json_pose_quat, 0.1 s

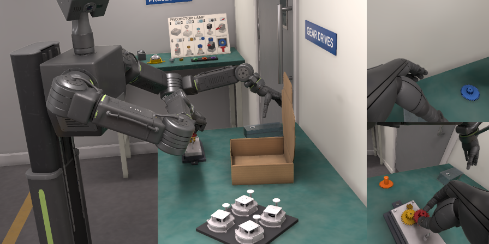R 318 268 81, -25 30 -92, 73 68 3, 4, tips 13 28 104, 13 51 105, 6 38 55, -8 34 49, -18 34 44. L 622 402 101, 14 -42 -90, -95 -33 0, 81, tips 13 10 103, 18 -89 104, 3 -89 105, -11 -90 102, -24 -88 86. Base. Camera 632 -1417 708, -19 93 -32, 98 18 -7
{"right": {"position": [0.318, 0.268, 0.081], "rotation": [0.177, -0.388, -0.900, -0.092], "gripper": 0.004, "thumb": [0.013, 0.028, 0.104], "index": [0.013, 0.051, 0.105], "middle": [0.006, 0.038, 0.055], "ring": [-0.008, 0.034, 0.049], "little": [-0.018, 0.034, 0.044]}, "left": {"position": [0.622, 0.402, 0.101], "rotation": [0.131, 0.793, -0.566, 0.184], "gripper": 0.081, "thumb": [0.013, 0.010, 0.103], "index": [0.018, -0.089, 0.104], "middle": [0.003, -0.089, 0.105], "ring": [-0.011, -0.090, 0.102], "little": [-0.024, -0.088, 0.086]}, "base": [0.000, 0.000, 0.000]}

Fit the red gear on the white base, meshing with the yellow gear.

{"right": {"position": [0.319, 0.268, 0.079], "gripper": 0.000, "thumb": [0.013, 0.035, 0.103], "index": [0.014, 0.044, 0.104], "middle": [0.005, 0.037, 0.055], "ring": [-0.008, 0.034, 0.050], "little": [-0.018, 0.034, 0.045]}}
